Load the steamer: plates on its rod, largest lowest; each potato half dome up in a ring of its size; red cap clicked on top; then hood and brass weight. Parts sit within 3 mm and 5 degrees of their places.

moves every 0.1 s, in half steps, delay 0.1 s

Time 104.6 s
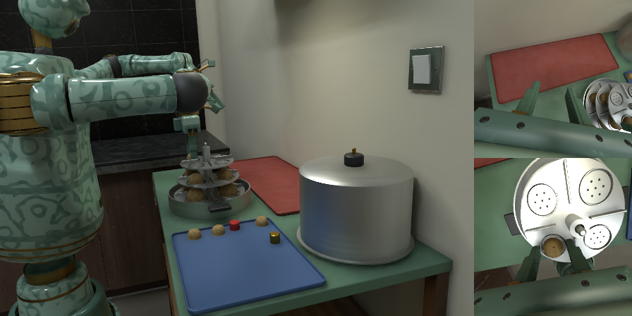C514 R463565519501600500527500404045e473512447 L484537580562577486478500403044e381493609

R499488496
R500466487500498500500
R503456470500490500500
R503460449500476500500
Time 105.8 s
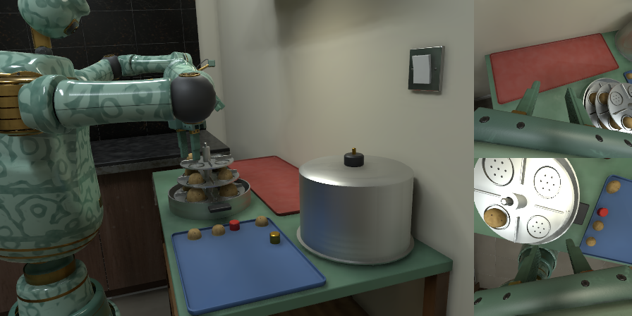C514 R466561489501600501570500428045e479515418 L484537580562577486478500403044e381493609

R506550433500466500500
R506550433498464499500
R505550435498464499500e476556434
R503550434500464500500e470556433
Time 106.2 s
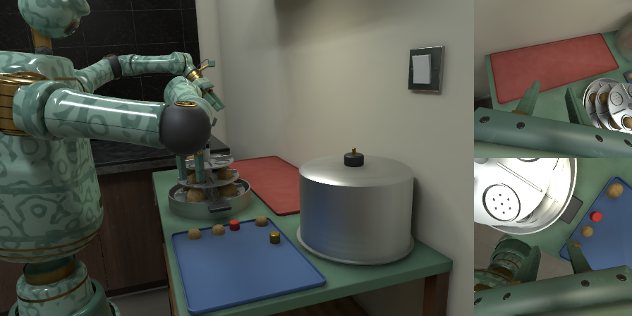C514 R468573473501600501588499453045e475530400 L484537580562577486477500403044e381493609

R503548434500466500500e464550433
R505548435498466499500
R505544441498468499500
R503534455500476500500
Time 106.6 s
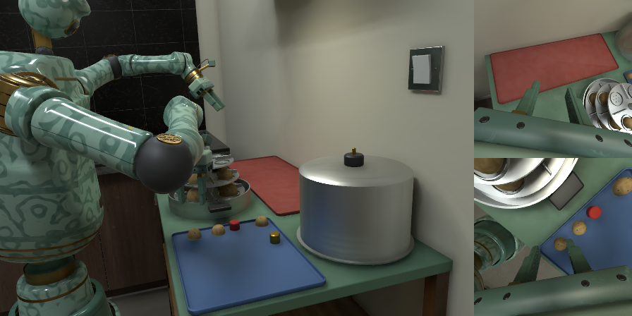C514 R469583461501600501597499475045e468538388 L484537580562577486478500403044e381493609

R502520471500486500500
R500508487498494499500
hold
hold
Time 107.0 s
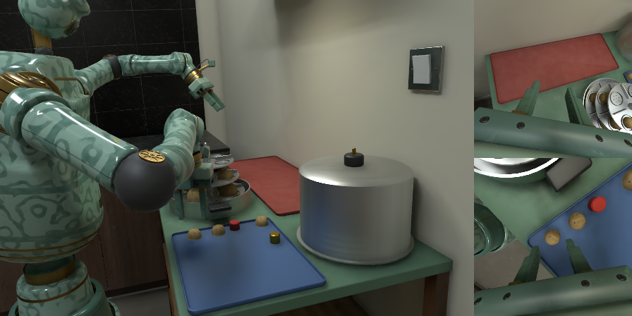C514 R469588454501600501599499487045e464541382 L484537580562577486478500403044e381493609

hold
R500524500
R499546502502500501500
R499550502
